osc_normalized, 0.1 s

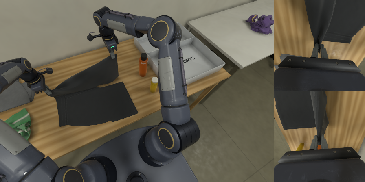R 607 -136 249, -1 -1 -100, 100 0 -1, 11. L 606 291 131, 0 0 -100, -100 0 0, 8. Base. Head -25 59. Camera 36 -28 775, 46 -22 -86, -42 -91 0

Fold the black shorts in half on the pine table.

[0.000, 0.000, 0.000, 0.000, 0.000, 0.000, 0.91, 0.000, 0.000, 0.000, 0.000, 0.000, 0.000, 0.85, 0.000, 0.000, 0.000, 0.000, 0.000]
